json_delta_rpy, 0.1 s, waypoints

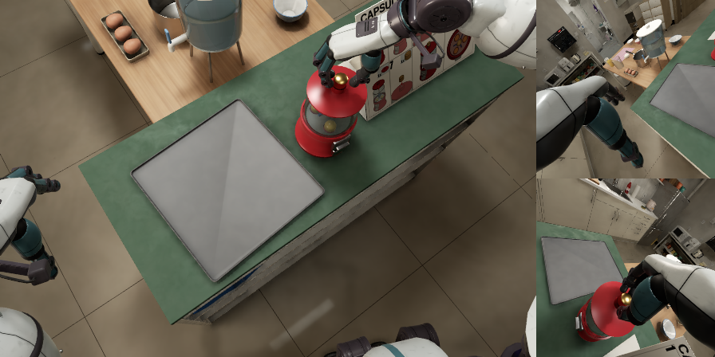R 721 121 258, 1 -1 -100, 36 93 -1, 31, tips 22 32 153, 34 84 154, 9 84 154. L 492 696 326, 0 0 -100, -100 0 0, 119, tips 21 14 152, 30 -130 154, 6 -130 154. Camera 271 401 962, 34 -10 -93, -21 -98 3

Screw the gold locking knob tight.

{"right": {"position": {"x": 1.6, "y": 1.0, "z": -1.1}, "rotation": {"roll": 0.4, "pitch": 0.6, "yaw": 20.0}, "thumb": {"thumb_x": 0.1, "thumb_y": -0.1, "thumb_z": 0.0}, "index": {"index_x": 0.0, "index_y": 0.1, "index_z": 0.0}, "middle": {"middle_x": 0.0, "middle_y": 0.1, "middle_z": 0.0}}, "left": {"position": {"x": 0.2, "y": 0.3, "z": -0.2}}}
